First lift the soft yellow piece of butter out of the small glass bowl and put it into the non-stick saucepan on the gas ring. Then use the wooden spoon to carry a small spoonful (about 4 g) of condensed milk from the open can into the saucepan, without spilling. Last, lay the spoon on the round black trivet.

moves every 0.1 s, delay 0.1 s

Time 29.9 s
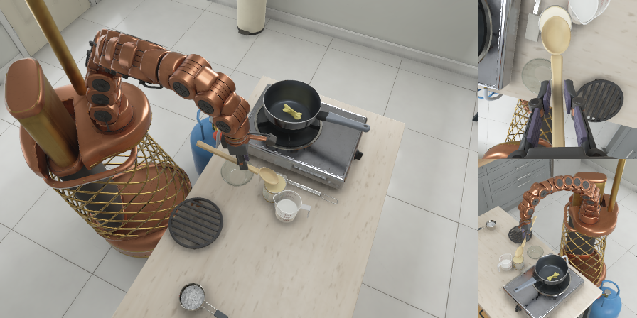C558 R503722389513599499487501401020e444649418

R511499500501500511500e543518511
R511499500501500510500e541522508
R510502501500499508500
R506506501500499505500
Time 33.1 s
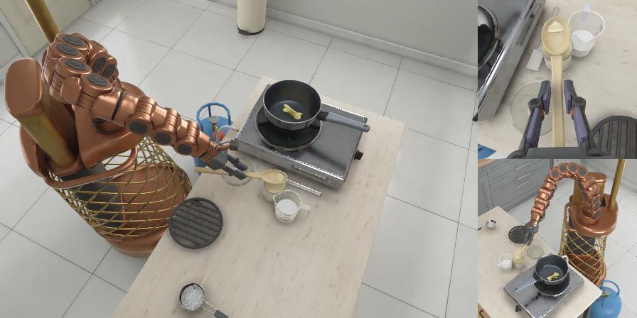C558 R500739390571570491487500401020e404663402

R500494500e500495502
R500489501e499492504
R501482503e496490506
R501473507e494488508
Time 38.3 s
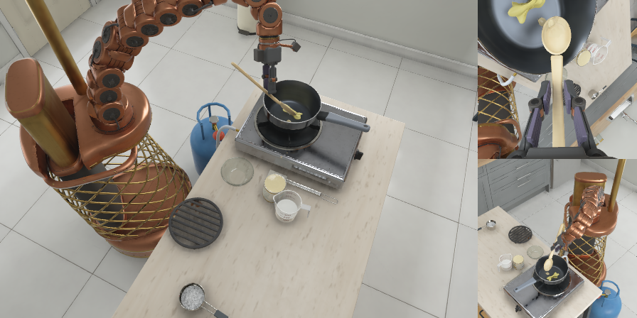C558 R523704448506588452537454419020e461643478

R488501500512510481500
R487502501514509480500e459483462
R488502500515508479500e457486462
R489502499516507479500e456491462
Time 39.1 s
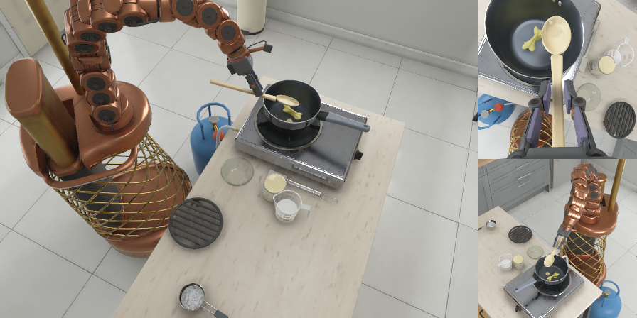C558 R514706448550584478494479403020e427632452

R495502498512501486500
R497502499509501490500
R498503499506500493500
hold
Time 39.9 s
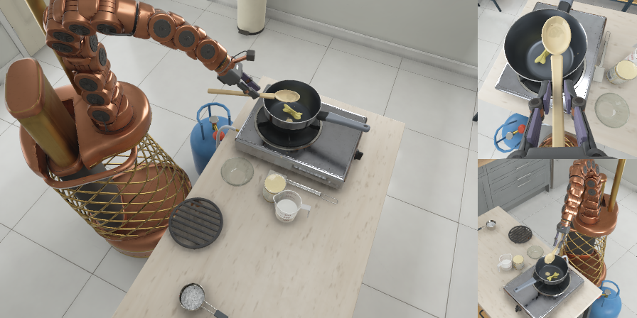C558 R512707448569572493489500401020e415634446

R500500499
hold
hold
hold
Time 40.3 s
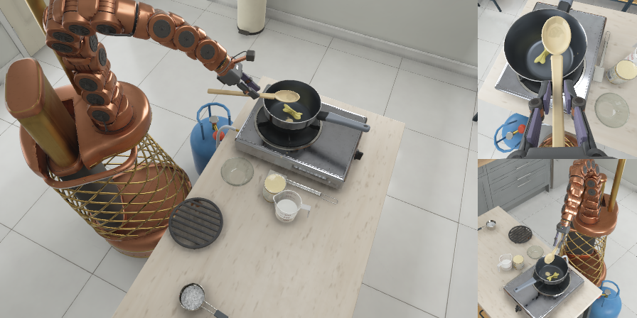C558 R512707448569572493489500401020e415634446

hold
hold
hold
hold
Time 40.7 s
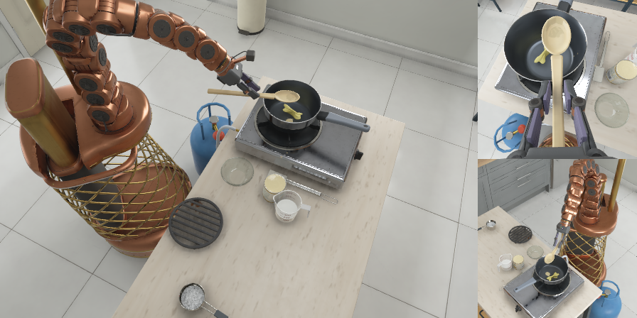C558 R512707448569572493489500401020e415634446

hold
hold
R497501485
R494503468500500499500
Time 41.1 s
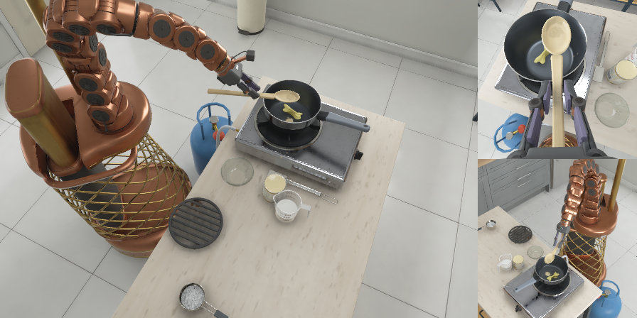C558 R512707448569572493489500401020e415634446

R492503453
R490503446500501499500
R489502442
R490503442499501499500e481520460
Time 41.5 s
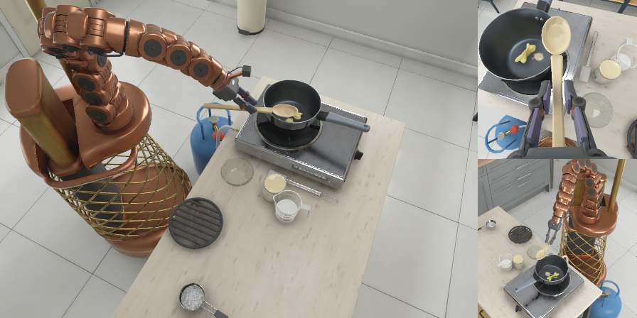C558 R508709430570571493489501401020e409639430

R490508443499501499500e483522464
R490515445499501499500e485525466
R491526452499501499500
R493537460e498523477
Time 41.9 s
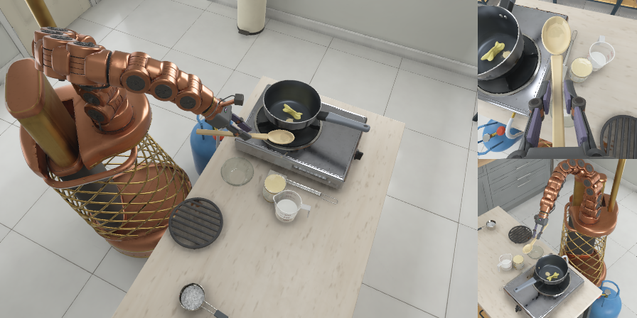C558 R503712406571570492489501401020e401650413

R495544469e506519482
R496544477500501501500
R498527487500501507500
R500505494501501514500e520496502
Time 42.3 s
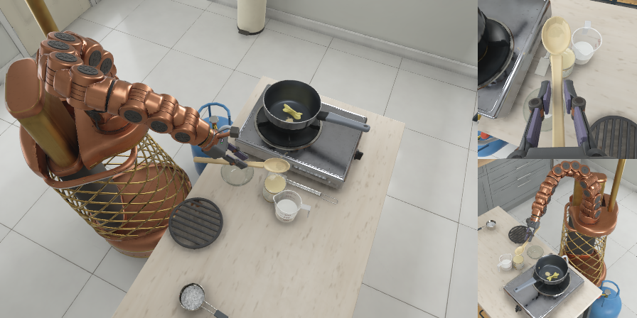C558 R501730392571570492488500401020e402660404

R501494498502501520500e532481511
R503491498502501522500e544471518
R505488499501500523500e552471522
R507487501501500523500e557475525
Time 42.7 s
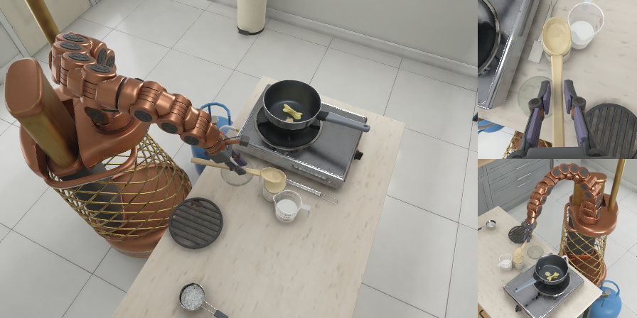C558 R500730390552585495488502401020e412656405

R509488501501500521500e559482526
R512489502500500519500
R513489502500500517500
R512490502500500516500e554500521
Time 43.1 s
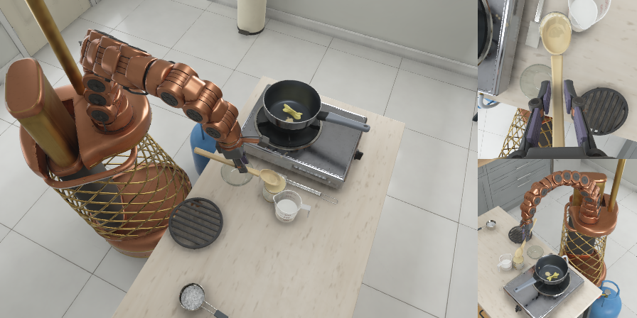C558 R502726389525597499488502401020e435649414

R511491502500500515500e552504518
R511494502501500514500e549513513
R512495503501499512500e544518509
R510500502501499510500
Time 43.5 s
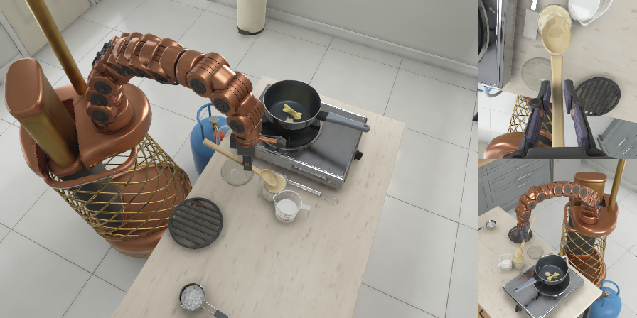C558 R506722389503600501487501401020e456652420

R508504503501499507500
R505506503
R503507503
R503504502
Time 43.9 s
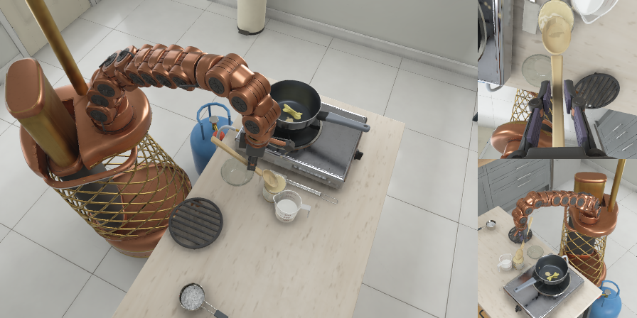C558 R509723389493600502488501401020e466659421

R502504501
hold
R499502500500500498500
R495504500499500494500
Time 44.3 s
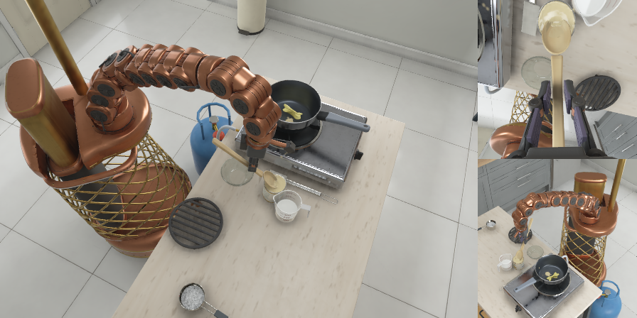C558 R509725389493600502488501401020e466659421

R492507501499500491500e467483496
R491507502499500489500e461486495
R491508502499500488500e459490490
R491508501499500488500e457493488
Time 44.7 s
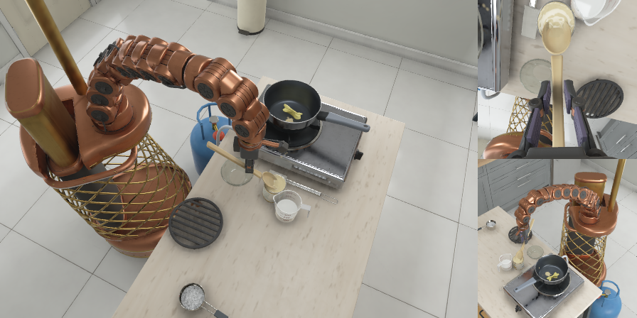C558 R507728389504600500488501401020e455654420

R491510501498500487500
R490513501498500485500
R489514501499500483500e446511477
R491514501499500483500e448519477
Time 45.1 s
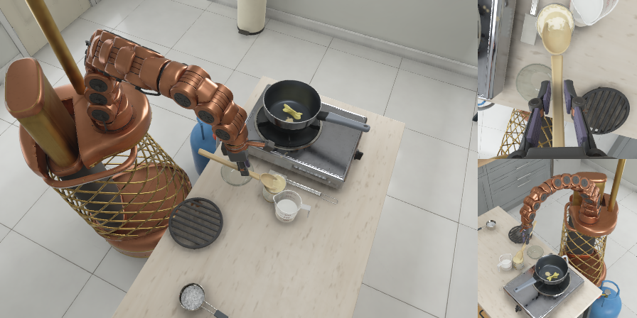C558 R503733389523597496488499401020e437652413

R493514501499500482500e452522478
R494513500499500481500
R494513499499499481500
R496508499500499484500
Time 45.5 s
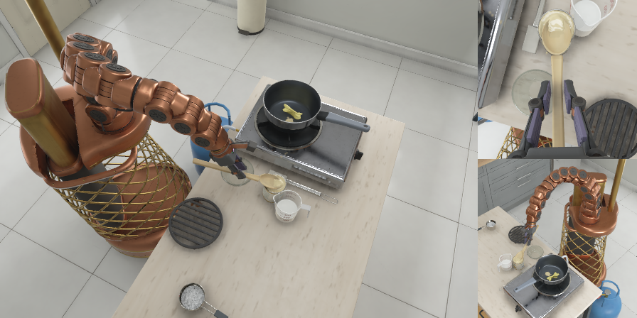C558 R500739390547588493488499401020e417659405

R499502499500500487500
R500499499500500488500
R500500497499500489500
R500499497500500491500
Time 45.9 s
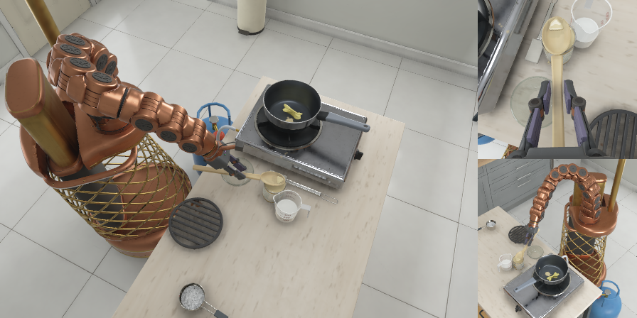C558 R500740391564577492488499401020e408663402

R500496498500500493500
R500493497
R500493499
R500493499
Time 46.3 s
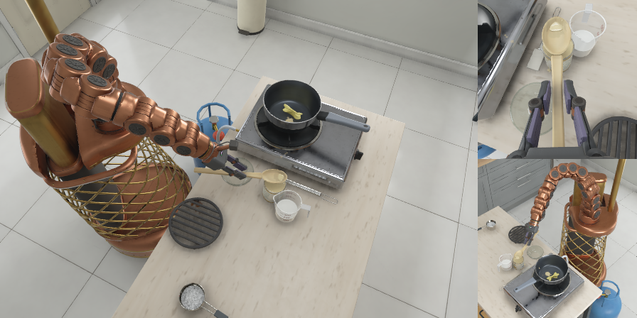C558 R500739391571570492489500401020e404664401

R500494500
R500489501
R500481503
R501474506
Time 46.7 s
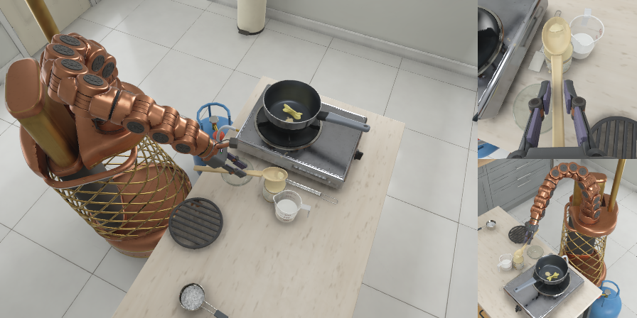C558 R500735391571570492489500401020e403663402

R502469510
R503464514
R504463519
R506468526500499500500
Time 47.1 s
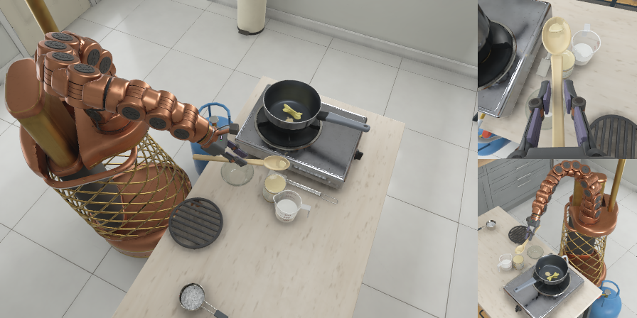C558 R501722395571570492488500401020e400657406

R506473531
R507481536
R508488540
R508494544500499501500e514479530
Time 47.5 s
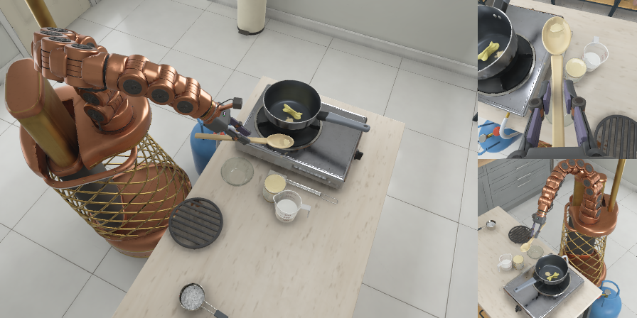C558 R503710407571570492489500401020e402648415

R508498545e516481532
R509499545501499501500e516484533
R508500545501499501500e515486534
R508500543500499502500e516487535
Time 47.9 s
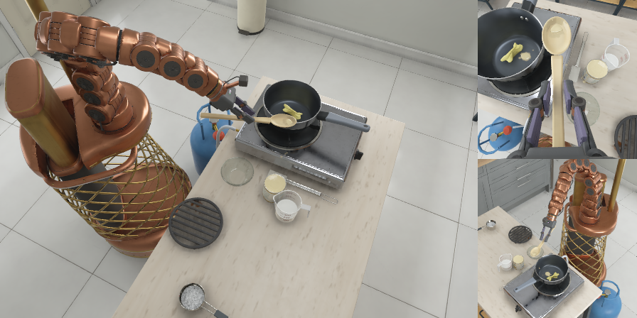C558 R507709426570571492489499401020e408639429

R507500540498499502500e515489534
R505500526498499502500e510494523
R502500511
hold
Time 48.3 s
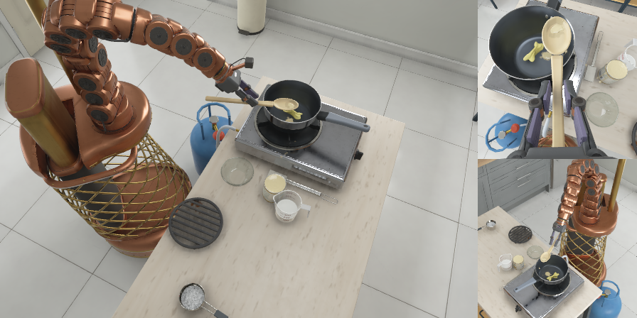C558 R510709442568573491490497401020e415634443

hold
hold
hold
hold
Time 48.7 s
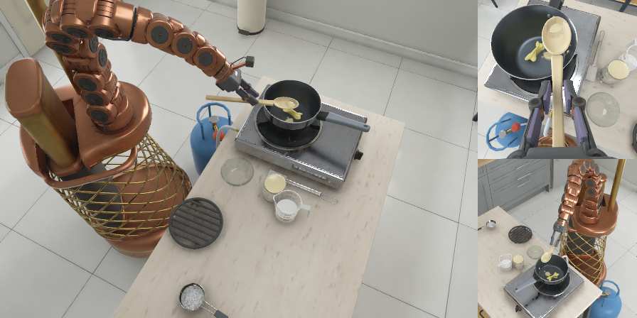C558 R510709442568573492491497400020e415634443

hold
R502500508495500504500
R505499517490499508500
R507497517485498511500
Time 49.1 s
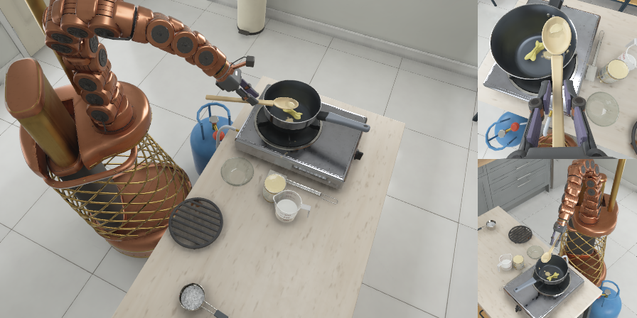C558 R510709443566574490491495401020e416634444

R507497509482498513500
R507498505480497515500
R507496504478496515500
R506496503477494516500
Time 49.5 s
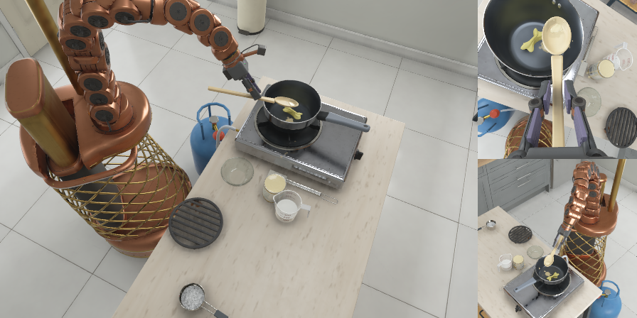C558 R513708448552581474499471404020e426632456

R507498502477493516500
R508499501478492516500
R509498501480492515500
R508499502482492514500
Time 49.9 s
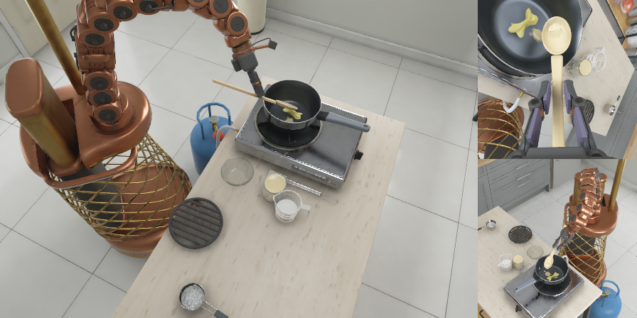C558 R516707448536581453518445419020e438634469

R507498501484492512500
R506499501488493509500
R504500500491495507500
R502499500494496504500
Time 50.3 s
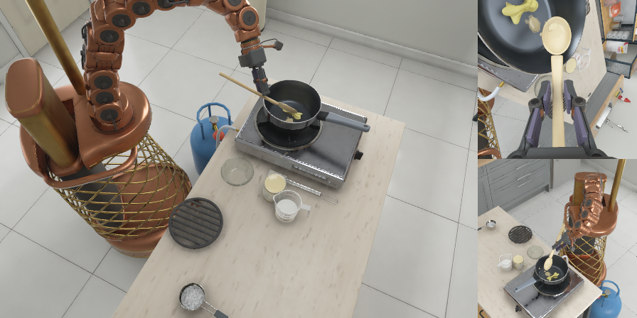C558 R519707448528575440537434435020e446637478

R502500501496497503500
R501499500497498502500
R502500500497498502500
R501500500498498502500
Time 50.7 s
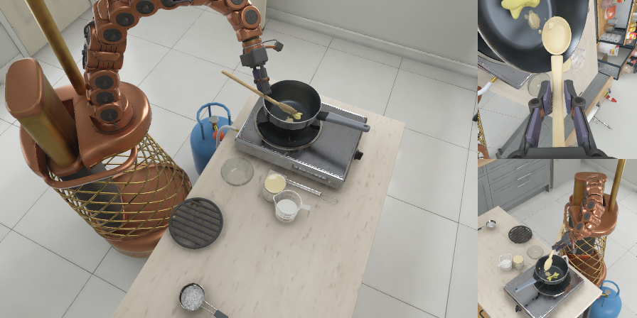C558 R520706449527572436544432442020e448638481

R501500500498498502500
hold
R500499500500500500500
R498499500504503497500e496496499
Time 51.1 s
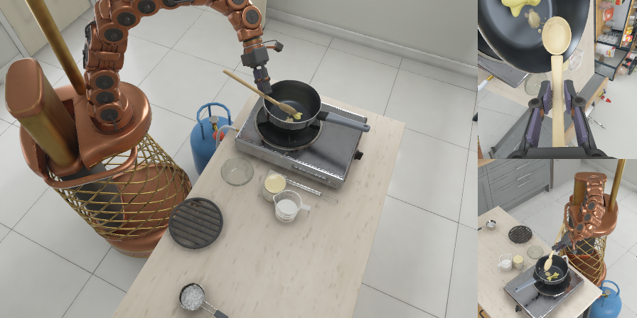C558 R520706449527571435547431445020e449639482

R496499500507505494500
R494500499511507490500
R493500500515509488500
R492499500518510486500
